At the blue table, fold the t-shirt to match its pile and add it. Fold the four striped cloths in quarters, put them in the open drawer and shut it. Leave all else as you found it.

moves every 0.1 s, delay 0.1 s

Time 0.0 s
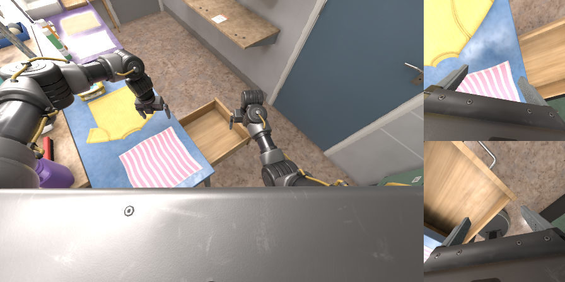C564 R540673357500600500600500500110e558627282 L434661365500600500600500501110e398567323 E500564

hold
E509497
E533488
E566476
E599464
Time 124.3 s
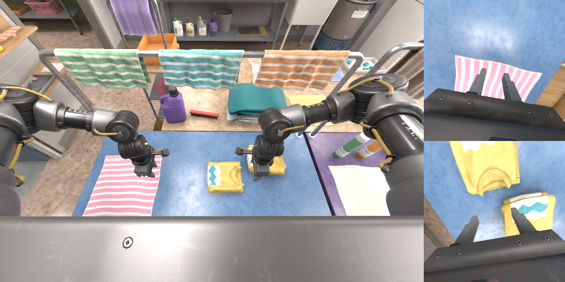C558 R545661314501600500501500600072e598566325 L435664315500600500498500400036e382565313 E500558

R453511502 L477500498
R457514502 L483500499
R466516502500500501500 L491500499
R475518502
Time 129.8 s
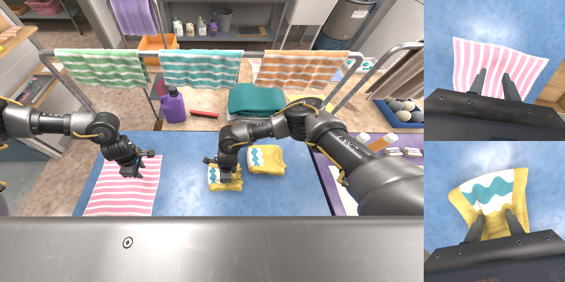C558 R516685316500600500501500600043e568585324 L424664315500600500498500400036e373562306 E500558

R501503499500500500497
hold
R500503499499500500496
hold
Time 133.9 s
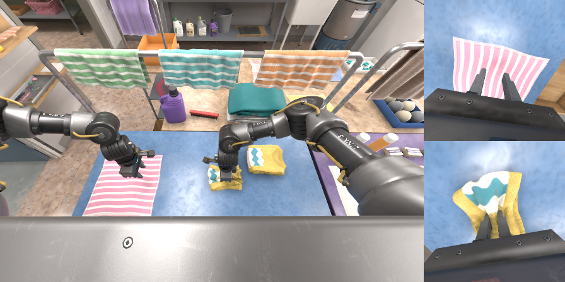C558 R516683316500600500501500600014e568584324 L424664315500600500498500400036e373562306 E500558

R501486501
R501484501
R502483501500500500506
R503482502
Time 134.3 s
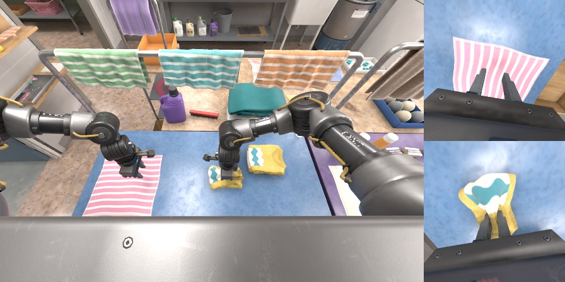C558 R516677316500600500501500600014e570581325 L424664315500600500498500400036e373562306 E500558

R504481502
R504481502
R504481502
R505482501e505484505
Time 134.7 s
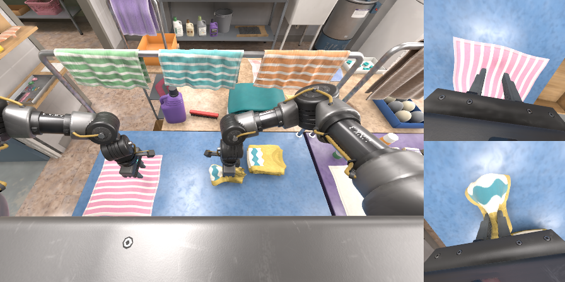C558 R518669317500600500501500600014e572576327 L424664315500600500498500400036e373562306 E500558

R505483502e503479506
R505484502e501475507
R505486501e502480505
R505488501
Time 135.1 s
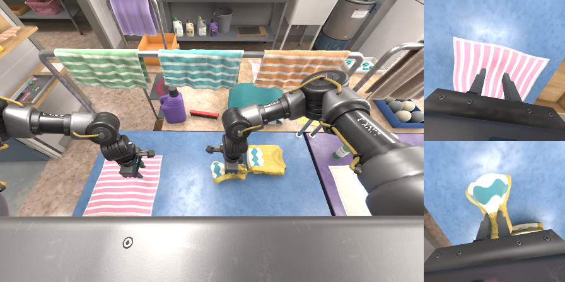C558 R520662318500600500501500600014e573568330 L424665315500600500498500400036e373562306 E500558

R504490501
R503492501
R502495501
hold
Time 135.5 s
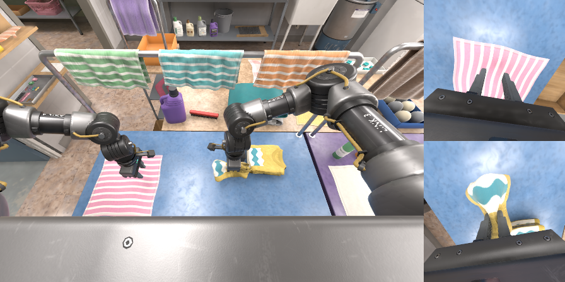C558 R521659318500600500501500600014e574564330 L424665315500600500498500400036e373563306 E500558

hold
hold
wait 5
R502498500
R504497501
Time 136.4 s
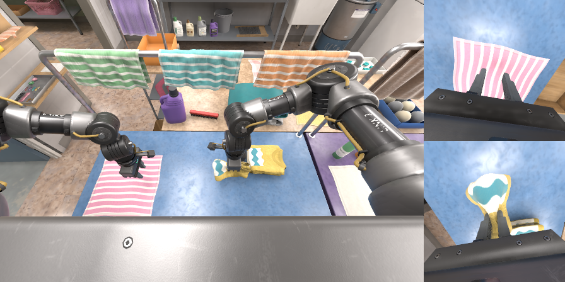C558 R522658319500600500501500600014e575563330 L424665315500600500498500400036e373563306 E500558

R505495502
R506494502
R508493503
R509492503
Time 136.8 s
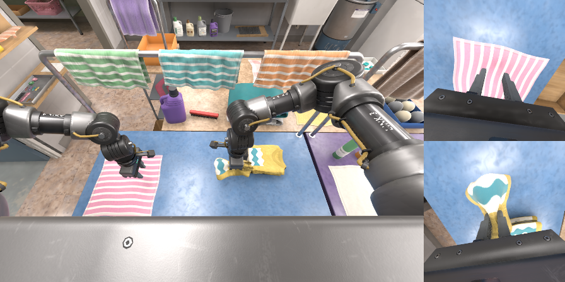C558 R524656319500600500501500600014e577562330 L424665315500600500498500400036e373563306 E500558

R510492504
R512492504
R513493505
R515494505
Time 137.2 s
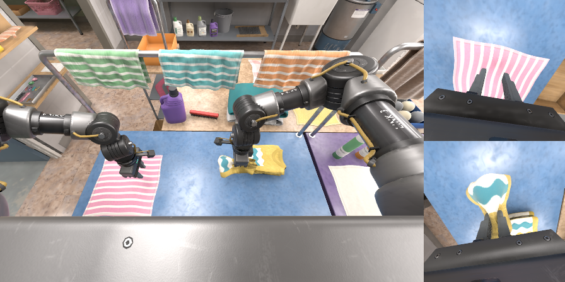C558 R528653321500600500501500600014e581559330 L424665315500600500498500400036e373563306 E500558

R516497506
R518499507
R519500507
R520500508
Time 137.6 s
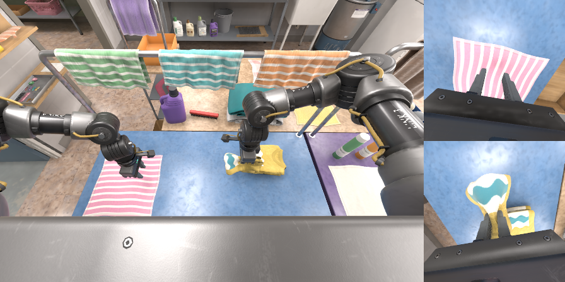C558 R535652324500600500501500600014e588557329 L424665315500600500498500400036e373563306 E500558

R521500508e520495495
R522500509e519493495
R522499509
R523499509
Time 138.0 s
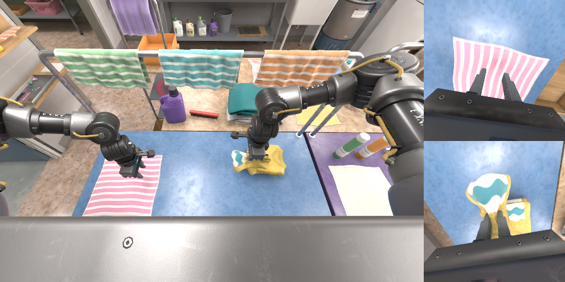C558 R543652327500600500501500600014e596555327 L424664315500600500498500400036e373562306 E500558

R523500509
R523500509
R522500509
R522500509
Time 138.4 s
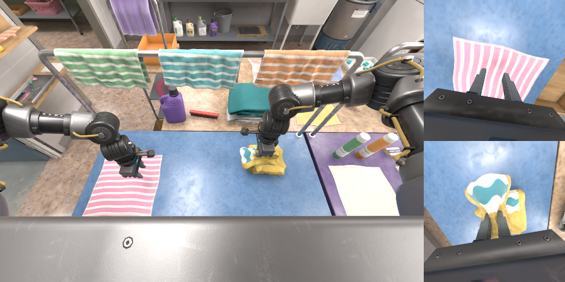C558 R553652331500600500501500600014e605554324 L424664315500600500498500400036e373562306 E500558

R520500508
R519500508
R518502508
R517505508
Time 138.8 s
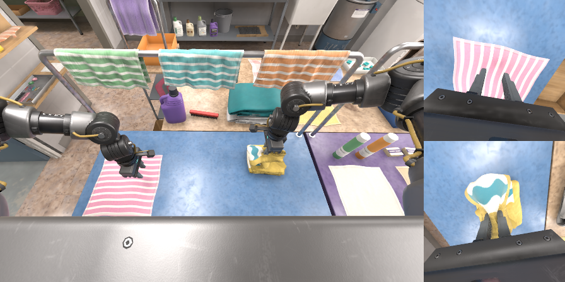C558 R561652335500600500501500600014e611553321 L424664315500600500498500400036e373562306 E500558

R515510507
R512513506
R507513503
R503512501
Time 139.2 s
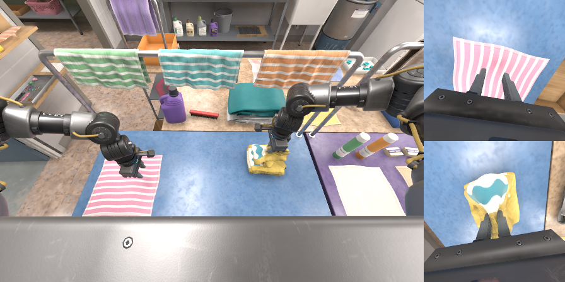C558 R567656337500600500501500600014e615555318 L424664315500600500498500400036e373562306 E500558

R501512500
R500512500
R500511499e497504501
R500509499
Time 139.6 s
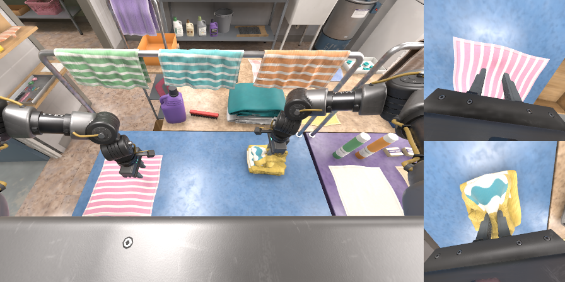C558 R567661337500600500501500600014e615558318 L424664315500600500498500400036e373562306 E500558

R500507500
R500506500
R500504500
hold
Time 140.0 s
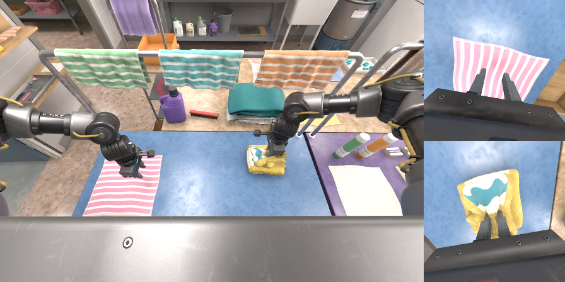C558 R567664338500600500501500600014e614560318 L424665315500600500498500400036e373563306 E500558

hold
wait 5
R500497500
R500493500
R500490500
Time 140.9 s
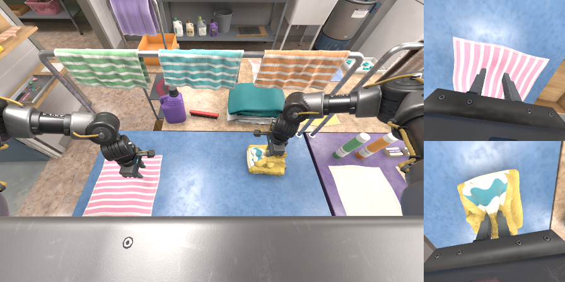C558 R567664337500600500501500600014e614560318 L424665315500600500498500400036e373563306 E500558

R501488501
R502486501
R502485501
R503484501
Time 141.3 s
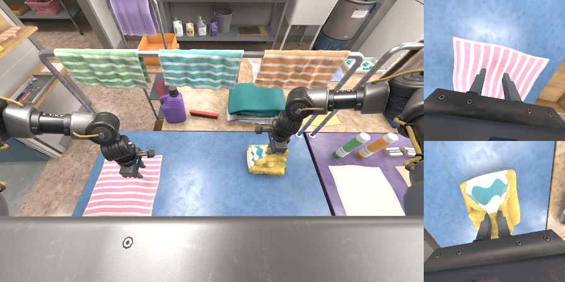C558 R568659338500600500501500600014e615557318 L424665315500600500498500400036e373563306 E500558

R503483501
R504484501
R505484501
R506484502
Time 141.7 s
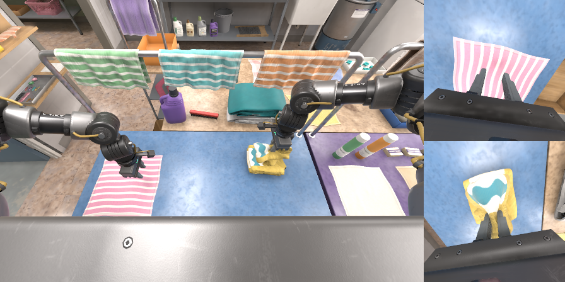C558 R569652338500600500501500600014e617553317 L424665315500600500498500400036e373563306 E500558

R507485502
R509486502
R510488501
R510489501
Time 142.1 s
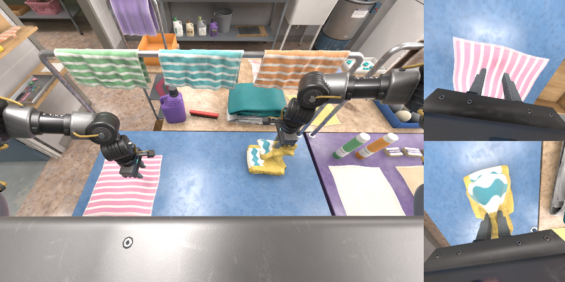C558 R572646339500600500501500600014e620549316 L424665315500600500498500400036e373563306 E500558

R509490501
R508492501
R507494501
hold
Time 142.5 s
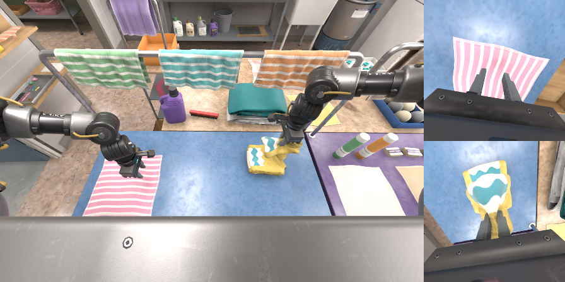C558 R576642339500600500501500600014e623546314 L424665315500600500498500400036e373563306 E500558

R501499500
hold
hold
hold
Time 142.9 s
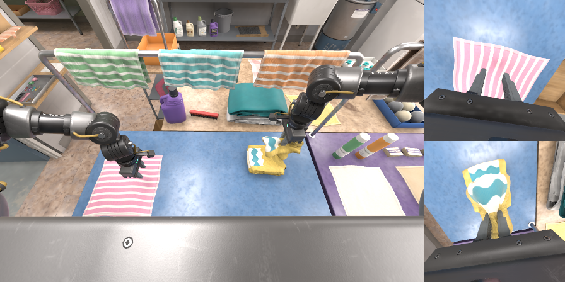C558 R577642340500600500501500600014e624545313 L424665315500600500498500400036e373563306 E500558

hold
hold
hold
hold
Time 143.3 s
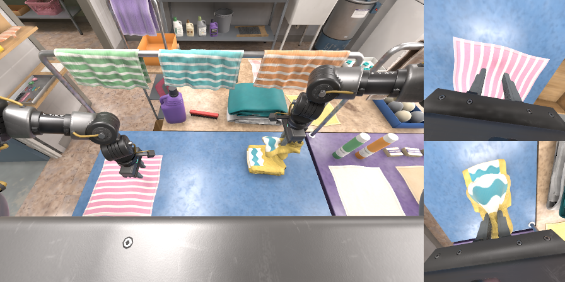C558 R577642340500600500501500600014e624545313 L424665315500600500498500400036e373563306 E500558

hold
hold
hold
hold
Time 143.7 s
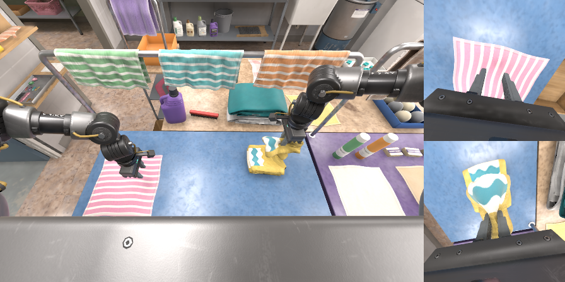C558 R577642340500600500501500600014e624545313 L424665315500600500498500400036e373563306 E500558

hold
hold
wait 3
L506501498498494496500
L513501496495488493500
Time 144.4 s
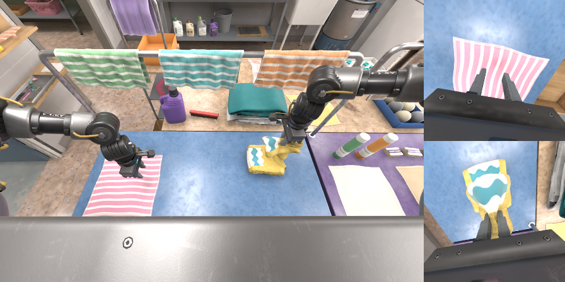C558 R577642340500600500501500600014e624545313 L424665315500600500499500400036e373563306 E500558

L518502495494485491500
L522502496494485491500
L524502495494484491500
L528502495494484490500
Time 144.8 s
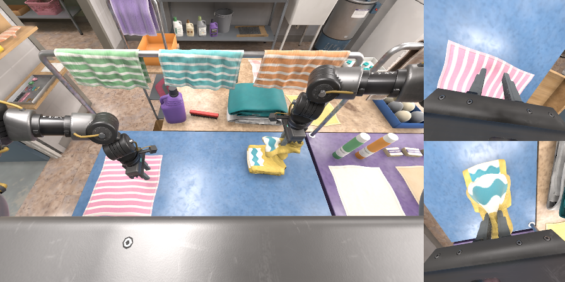C558 R577642340500600500501500600014e624545313 L432665313513599493519490402036e372565305 E500558

L530503494494485490500
L531503493494485491500
L533503493494485491500
L535503494494485490500e506513500
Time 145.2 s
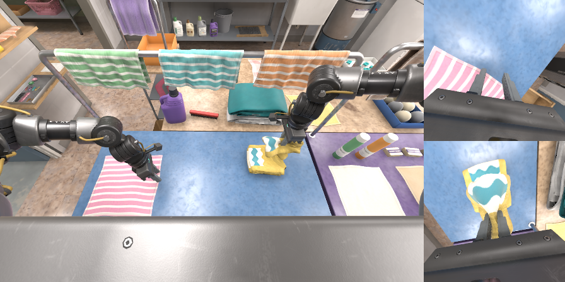C558 R577642340500600500501500600014e624545313 L444667310528595489538478410036e373570304 E500558

L537504493493485490500
L538504493494485491500
L539504493494484491500
L539503493494484491500
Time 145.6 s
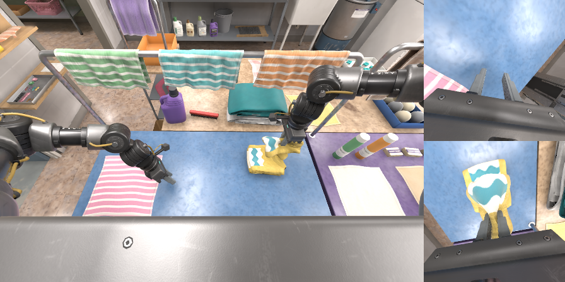C558 R577642340500600500501500600014e624546313 L459668307543590488553465423036e376576304 E500558

L540503493494485490500
L539503493494485490500e510522496
Re499496501 L538503494494485491500
L537503494494485491500
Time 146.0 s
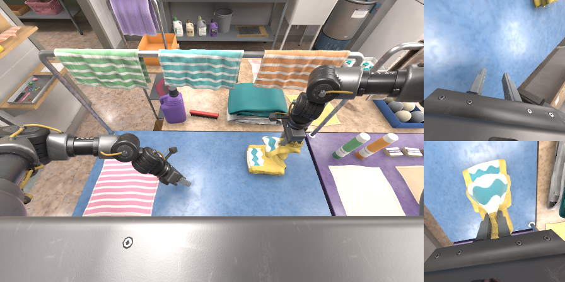C558 R577642340500600500501500600014e624545313 L476670305556582491562450440036e380585302 E500558

L536503494494485490500
L535503495494484490500
L533503495494484491500
L532502495494485491500
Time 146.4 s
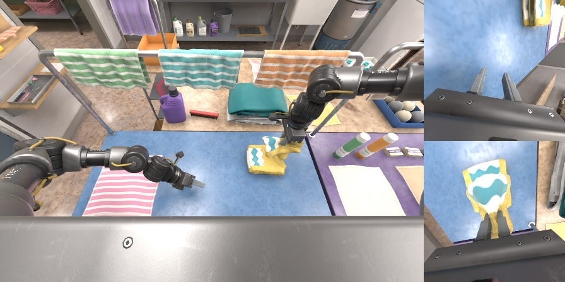C558 R577642340500600500501500600014e623544313 L491671303568573498566437459036e384596299 E500558

L529502497495485491500
L527501497495485491500e509523483
L523501497494484491500e509522482
L522501497494484490500e508522480
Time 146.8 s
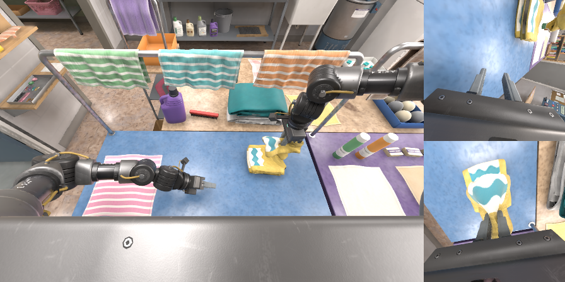C558 R576642340500600500501500600014e623544313 L502672301576565507565427479036e389606292 E500558

L519501498494484490500
L514500499495486491500
L508500500497491495500
hold
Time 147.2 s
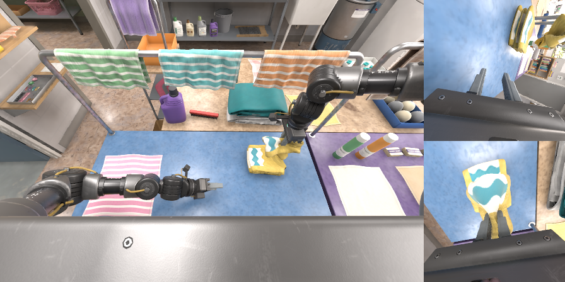C558 R576642340500600500501500600014e623544314 L509672301581556519557418498036e392615284 E500558

hold
hold
R500499500 L501496503499501498514
R500498499 L503491506499501497500
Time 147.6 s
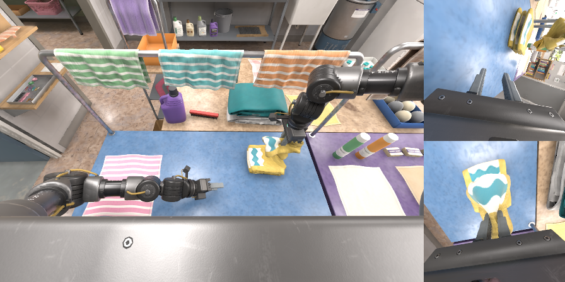C558 R577642339500600500501500600014e623544313 L510672301581555520557418499036e392616283 E500558

R500497500 L505487510499502497500
R500497500 L507484512500502497500
R500497500 L508482514500502497500
R500497500 L508481515499501497500
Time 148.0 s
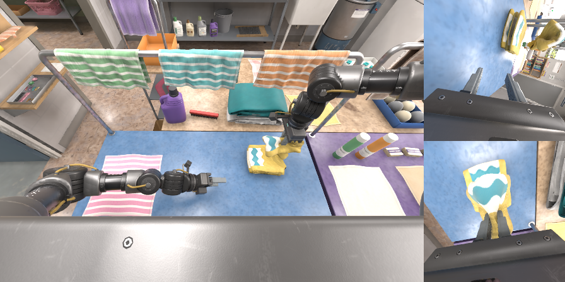C558 R577641339500600500501500600014e623544313 L512667305584552517553415499050e393614286 E500558

R500496500 L510480516499501497500
R500495500 L512478517499502497500
R500495500 L513477518499502497500
R500496500 L514476519499502497500e509488520
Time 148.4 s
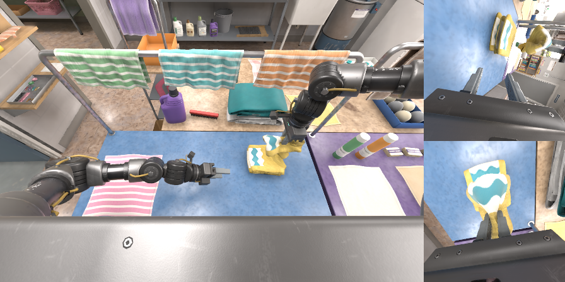C558 R577639340500600500501500600014e624543313 L516658312586549515549413499050e395611292 E500558

R500496500 L515476520499501496500e511488520
R500495500 L516477521499501497500
R500495500 L517477520499502497500
R500495500 L517477520500502497500
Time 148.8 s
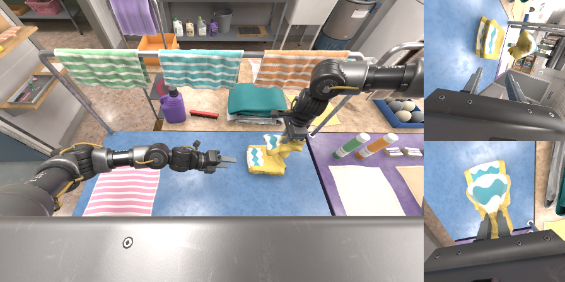C558 R577638340500600500501500600014e624542313 L523649320589545512545411499050e399606300 E500558

R500495500 L518478519500501497500
R500495499 L518479519499501497500
R500495499 L519480518499502497500
R500496500 L519482517499502497500
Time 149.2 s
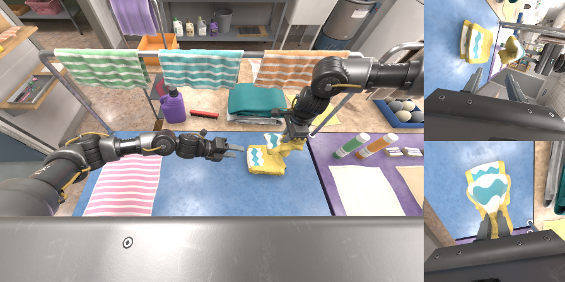C558 R577636339500600500501500600014e624541313 L530640328591541510541409499050e405603306 E500558

R500496500 L518484515499501497500
R500497500 L517485514499501496500
R500497500 L515486513500501496500
R500497500 L514488511500502497500e513492510
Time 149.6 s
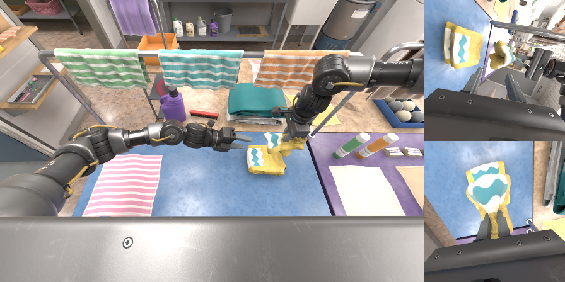C558 R577634340500600500501500600014e624540313 L538633334593536507537407500050e412600311 E500558

R500497500 L512491509499502497500
R500498499 L510492508499501497500
L506496504
R499499500
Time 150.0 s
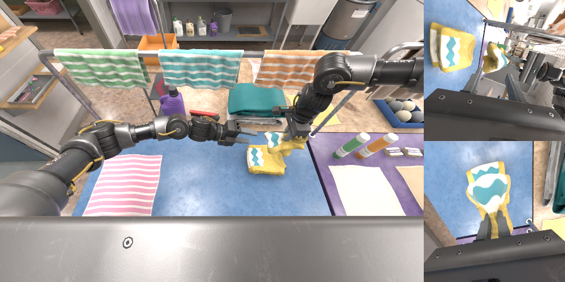C558 R577633339500600500501500600014e624539312 L542629338594533505533406500050e417598314 E500558

hold
hold
hold
hold
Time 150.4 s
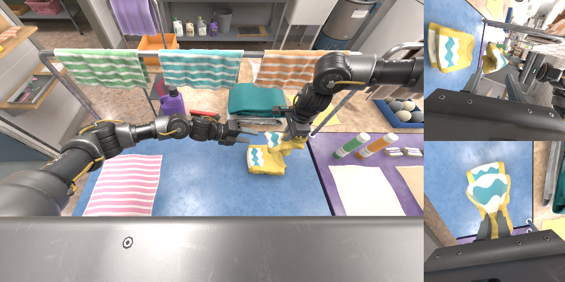C558 R576633340500600500501500600014e624539313 L543629338594533505533405500050e418598314 E500558

hold
hold
hold
hold
